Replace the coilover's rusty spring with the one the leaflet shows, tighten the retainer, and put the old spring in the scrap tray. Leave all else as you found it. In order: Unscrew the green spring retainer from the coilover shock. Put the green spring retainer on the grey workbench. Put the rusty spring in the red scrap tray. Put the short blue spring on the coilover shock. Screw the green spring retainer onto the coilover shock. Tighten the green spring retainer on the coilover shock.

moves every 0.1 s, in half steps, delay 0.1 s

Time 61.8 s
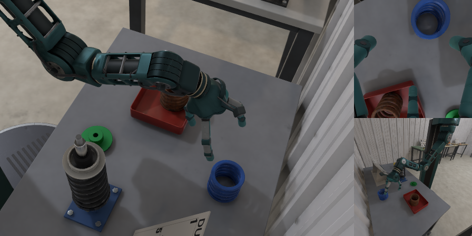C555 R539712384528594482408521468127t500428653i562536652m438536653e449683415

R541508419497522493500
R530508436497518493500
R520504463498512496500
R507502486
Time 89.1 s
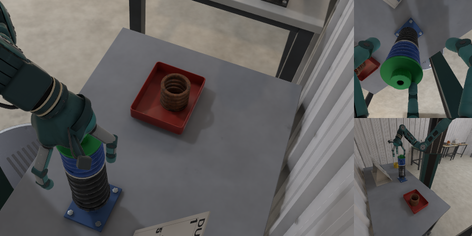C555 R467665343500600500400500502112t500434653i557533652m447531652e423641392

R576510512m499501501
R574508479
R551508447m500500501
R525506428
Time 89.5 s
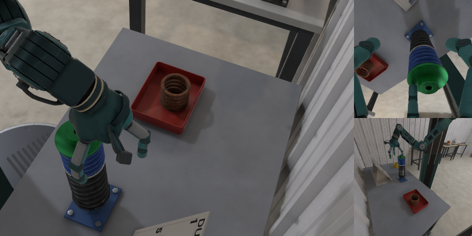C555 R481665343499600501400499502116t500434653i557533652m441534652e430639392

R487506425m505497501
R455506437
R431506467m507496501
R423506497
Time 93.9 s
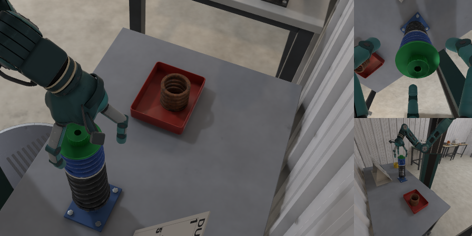C555 R470664351501600500400501502116t500434653i557533652m442534652e424644397

hold
R501500498
R498498499
hold
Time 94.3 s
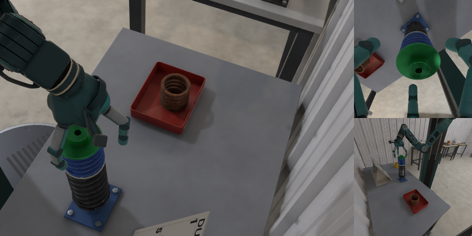C555 R470664350500600500400500502116t500434653i557533652m442533652e424644397

hold
hold
hold
R486502507t500505500i495497500m505497500
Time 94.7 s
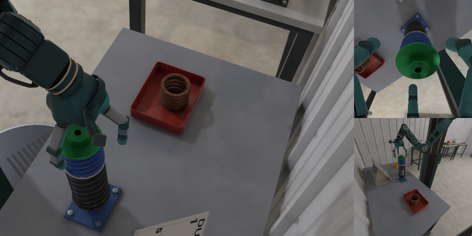C555 R470664350500600500400500502116t500434653i557533652m442533652e424644397

R471502515t500511500i490494500m510494500
R477500514500492500500t500511500i490494500m511494500
R491500506500486500500t500507500i490494500m511494500
R500500500502482501500t500504500i490494500m511494500
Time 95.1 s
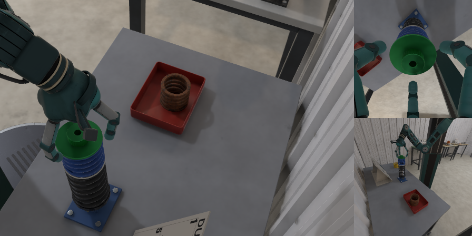C555 R466664352501600500400501499094t500445653i547527652m452528652e422645398

R501500498501482503500t500504500i490494500m510494500
R501500498t500506500i490494500m510494500
R500500500500496500500t500509500i490494500m510494500
R499500502t500512500i489494500m510494500
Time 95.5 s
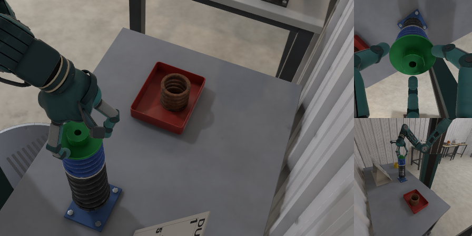C555 R466664352500600500401500489071t500451653i535520653m464521652e422645397

Rt500512500i489494500m510494500
R500502500t500512500i489494500m510494500
Rt500512500i495497500m510494500
R500502500t500512500i495497500m505497500
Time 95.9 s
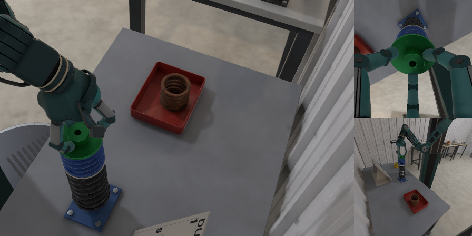C555 R466664352500600500401500489042t500466653i523513653m476514653e422645397

Rt500502499i496497498m505497498
Rt500507496i484491493m515491492
R501504498t500517491i473485484m527484484
Rt500518492i473484484m527484484
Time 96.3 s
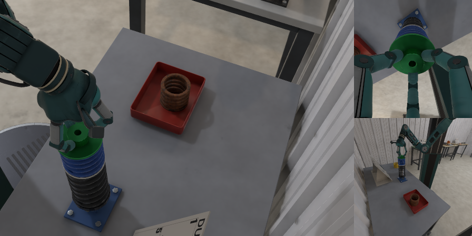C555 R466665352500600500401500489034t500474651i520512652m478513652e422645397

Rt500519491i471483481m530483481
Rt500522489i469482478m533481478
R503502499t500523489i468481477m534480477
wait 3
R502502501500506500500
R502502501500530500500
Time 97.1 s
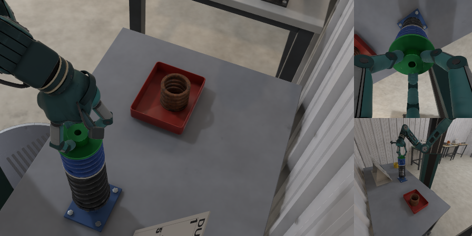C555 R466665352500600500401500489033t500474651i520511652m478513652e422645397

R502502501500554500500
R503502499500566500500
R503502499498570499500
R503502499498572499500
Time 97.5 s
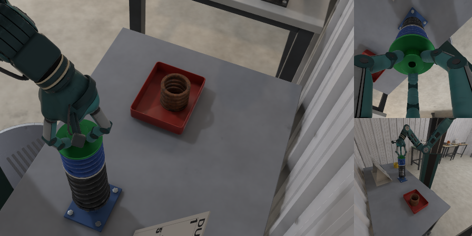C555 R466665352500600501403500526033t500475651i520512652m478513652e422646400

R503502499500568500500
R503502499500546500500
hold
hold
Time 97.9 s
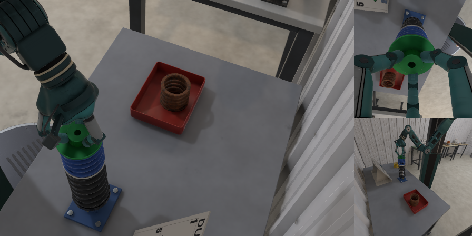C555 R466665352500600501419500559033t500474651i519511651m478513652e422648404

hold
R506498499t500512495i483490491m518489491
R506496499t500499500i499500500m501500500
R506494499i501500500m499500500
R504488501t500499500i501501500m499500500
R503468502497500498500t500498500i501500499m500500499
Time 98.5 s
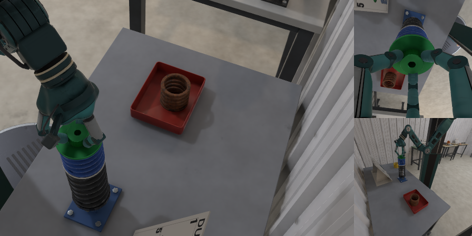C555 R466664352500600501420500560038t500473651i522513652m475514653e423648404

R504448505495494497500t500497500i501500499m499501499
R507446519492482495500t500491501i509505500m492505500
R510452535487472491500t500485501i515509501m487507500
R514464548484468492500t500481501i518510501m485509500
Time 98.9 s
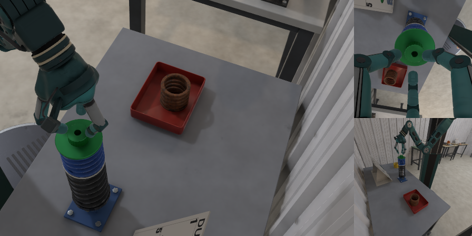C555 R467655354503600497416504555044t500469651i524514652m473515652e424646402

R517472554482466491500t500480500i517510500m484509500
R522476557481466492500t500481500i517510500m484509500
R522480557481468492500t500482500i516510500m484509500
R520484556482468495500t500484500i516509500m484509500
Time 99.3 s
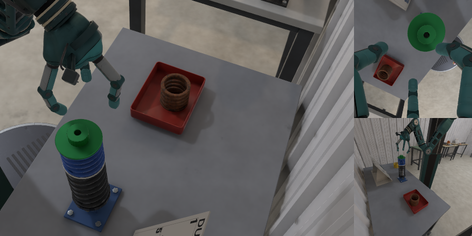C555 R471648364512598484406516531091t500444652i545526653m454526653e424649408

R519484555482468495500t500484500i516509500m484509500
R516488544486474496500t500485501i516509500m484509500
R512492532489482498500t500491501i512507500m488507500
R508496517t500494500
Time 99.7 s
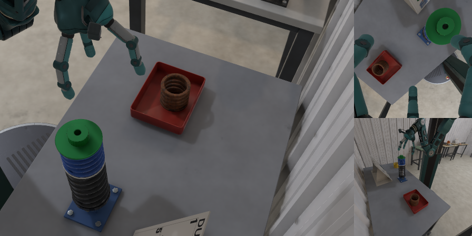C555 R475645375520595475403522507138t500422653i566538653m434538653e423651414

R503498507498498499500t500495499m498501500
R500500500t500498500
hold
Rt500501500
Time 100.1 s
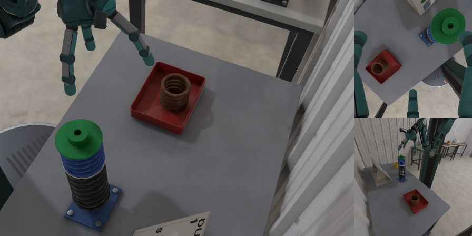C555 R476644378521594473403523503148t500415653i573542653m427542653e423652416

hold
hold
R501500503
hold
hold
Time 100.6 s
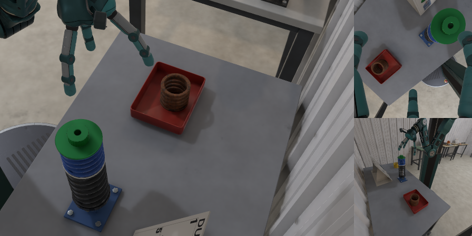C555 R476644378521594473403523503148t500416653i573542653m427542653e423652416

hold
hold
hold
hold
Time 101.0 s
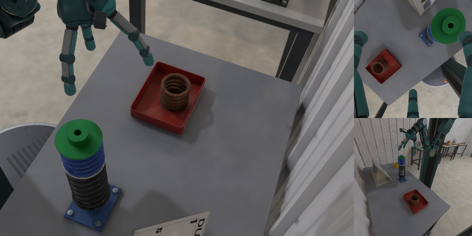C555 R476644378521594473403523503148t500416653i573542653m427542653e423652416

hold
hold
hold
